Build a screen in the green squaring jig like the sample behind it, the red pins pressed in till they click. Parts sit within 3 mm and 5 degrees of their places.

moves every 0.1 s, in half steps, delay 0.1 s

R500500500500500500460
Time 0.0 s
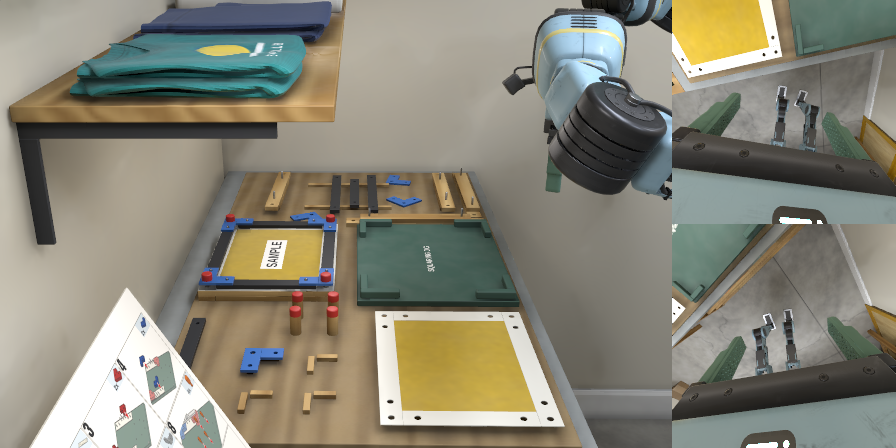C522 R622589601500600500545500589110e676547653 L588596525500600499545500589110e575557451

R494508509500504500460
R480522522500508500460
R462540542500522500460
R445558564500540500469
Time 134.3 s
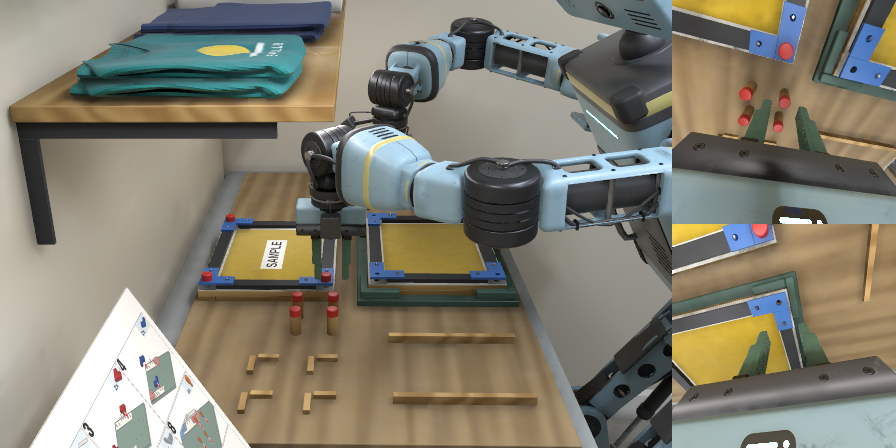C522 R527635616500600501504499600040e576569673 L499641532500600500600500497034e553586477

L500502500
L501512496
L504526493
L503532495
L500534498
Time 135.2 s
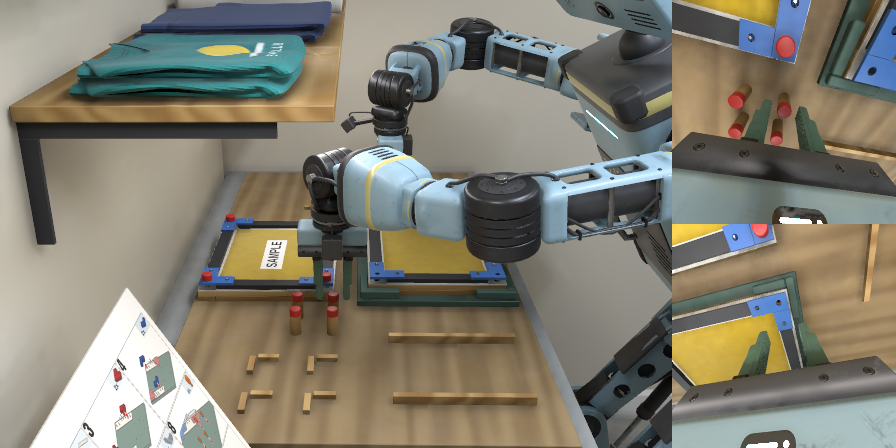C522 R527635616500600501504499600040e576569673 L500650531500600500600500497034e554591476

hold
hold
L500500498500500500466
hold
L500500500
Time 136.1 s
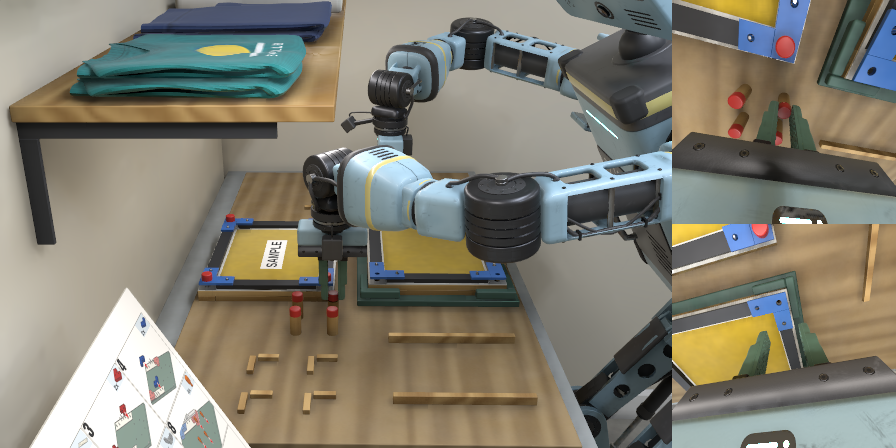C522 R527635616500600501504499600040e576569673 L500648531500600500600500497017e554590476

L500450500
L503446503
L510450509e498470500
L532458529e498474501
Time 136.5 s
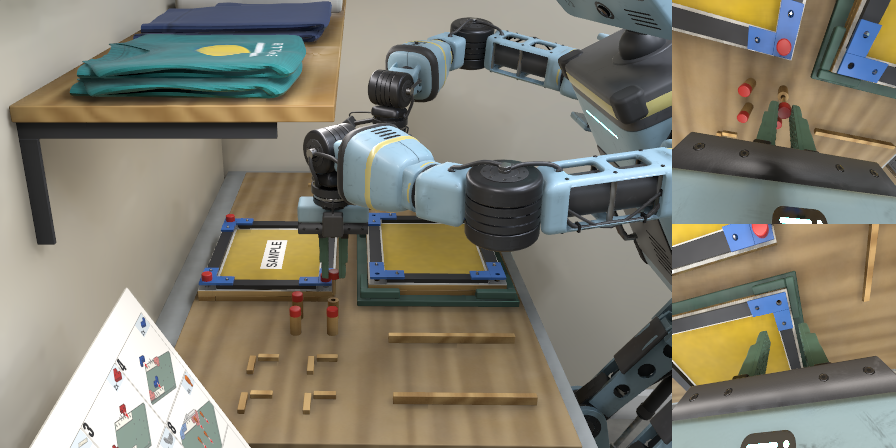C522 R527635616500600501504499600040e576569673 L501637532500600500600500497016e554585475

L566472558e499486504
L580490569
L573504564
L553516544
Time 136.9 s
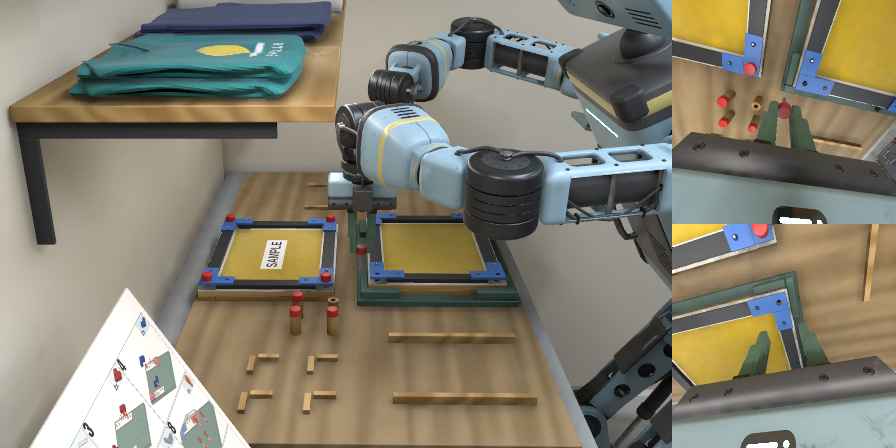C522 R527635616500600501504499600040e576569673 L516634544500600500600500497016e553584477

L527518523
L508516508
hold
L500502500
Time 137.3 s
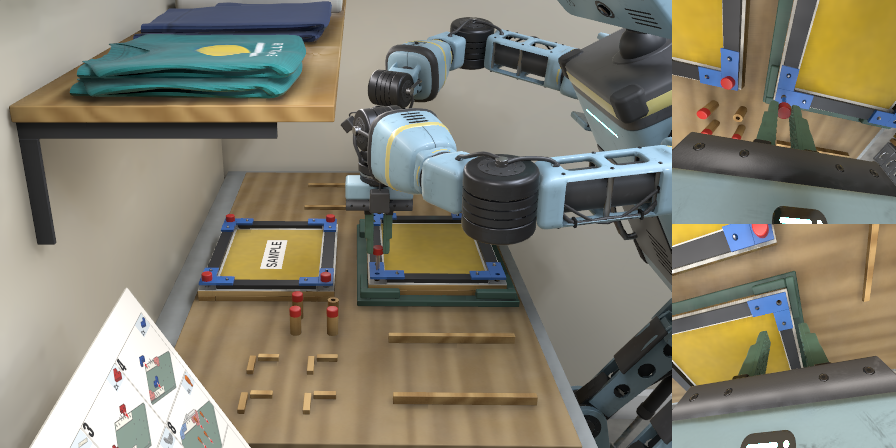C522 R527635616500600501504499600040e576569673 L519637547500600500600500497016e553585478

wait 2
L500502500
L500504500
L500508500
L500510500
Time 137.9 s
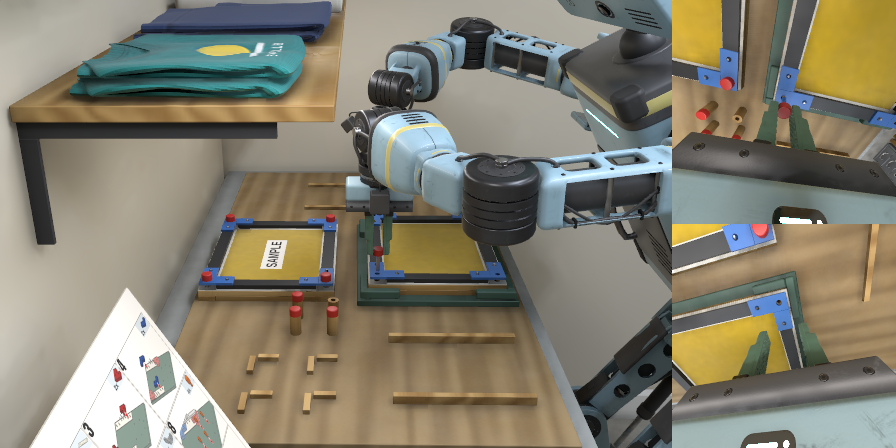C522 R527635616500600501504499600040e576569673 L519637547500600500600500497016e553586478

L500510500
L500510500
L500510500
L500506500
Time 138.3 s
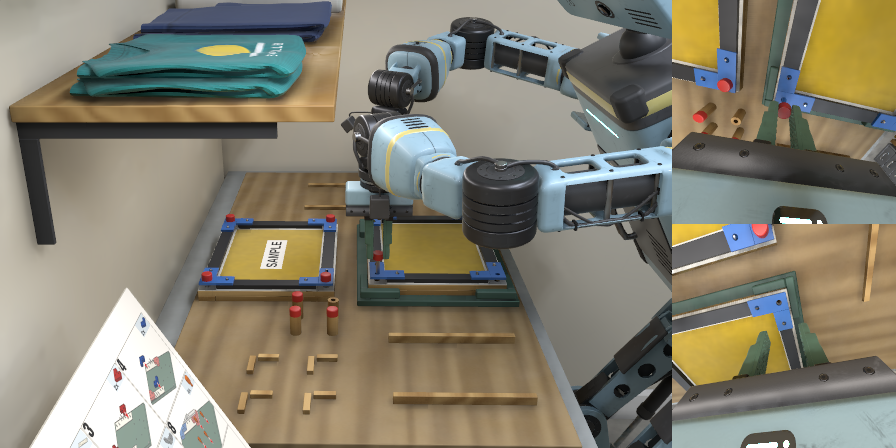C522 R527635616500600501504499600040e576569673 L519640547500600500600500497016e553587478

hold
hold
L500512500
L500526500
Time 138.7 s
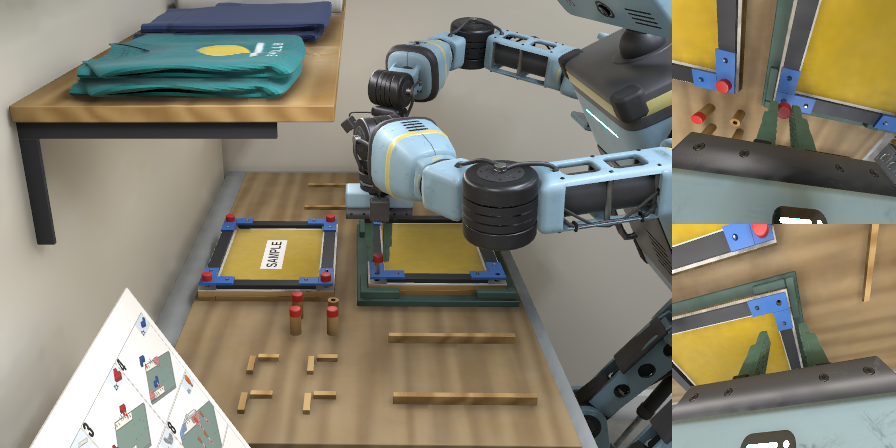C522 R527635616500600501504499600040e576569673 L519640547500600500600500497016e553588478

L500532500
L502536500
L502540499
L500546498
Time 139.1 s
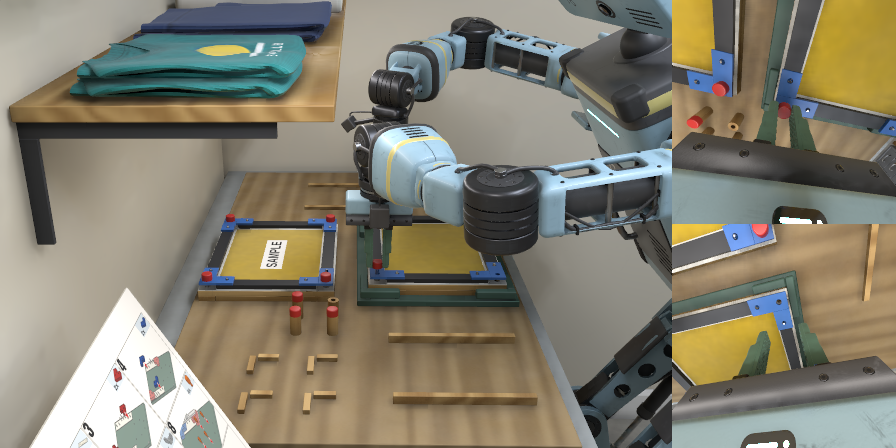C522 R528635616500600501504499600040e576569673 L519644548499600501600501497017e554590478

L500538498
L502524499
L502514499e498498501
L502502499
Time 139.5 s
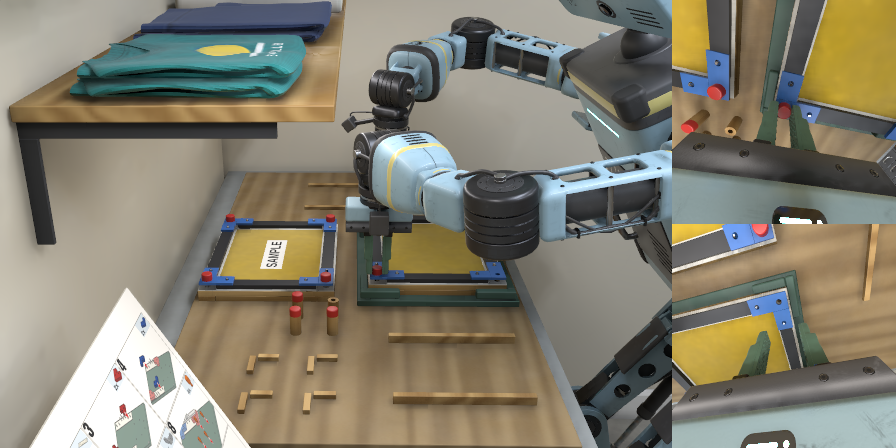C522 R528635616500600501504499600040e575569673 L519646547499600501600501497017e554591478

L502500499
hold
hold
hold
